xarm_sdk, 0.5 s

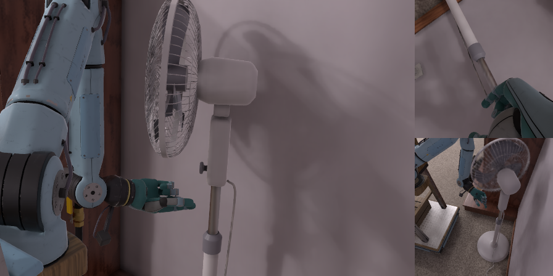R 727 -34 696, 54 -84 6, 71 41 -57, 28, tips 15 17 124, 15 77 125, 6 44 74, -10 40 66, -22 39 60. Camera -265 -756 1369, 76 52 -38, 59 -81 6
arm.set_servo_cartesian([726.7, -33.8, 695.8, -84.0, 54.8, -142.5])
arm.set_gripper_position(249)
arm.move_thumb(15.1, 17.1, 124.1)
arm.move_index(14.8, 76.9, 125.3)
arm.move_middle(6.2, 43.6, 74.2)
arm.move_ring(-10.0, 39.9, 66.1)
arm.move_little(-21.7, 39.3, 59.6)

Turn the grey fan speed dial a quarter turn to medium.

arm.set_servo_cartesian([806.3, 49.5, 707.6, -62.7, 48.9, -113.8])
arm.set_gripper_position(251)
arm.move_thumb(15.2, 16.9, 124.1)
arm.move_index(15.3, 77.3, 125.0)
arm.move_middle(6.0, 43.6, 74.9)
arm.move_ring(-10.0, 39.9, 65.4)
arm.move_little(-21.5, 39.4, 59.7)
